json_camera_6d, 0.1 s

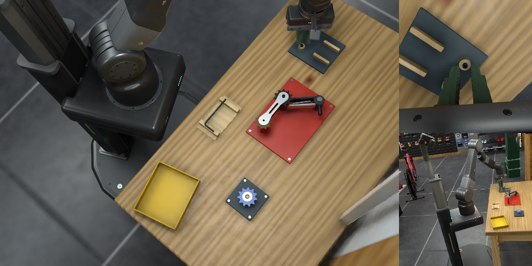R 283 -256 1194, 6 37 93, -100 5 5, 14. Camera 1109, -9 -34 -94
{"arm": {"position": [0.283, -0.256, 1.194], "rotation": [0.025, 0.926, -0.377, -0.998, 0.046, 0.047], "gripper": 0.014}}

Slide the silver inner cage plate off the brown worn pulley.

{"arm": {"position": [0.279, -0.268, 1.157], "rotation": [-0.072, 0.886, -0.457, -0.997, -0.070, 0.023], "gripper": 0.030}}
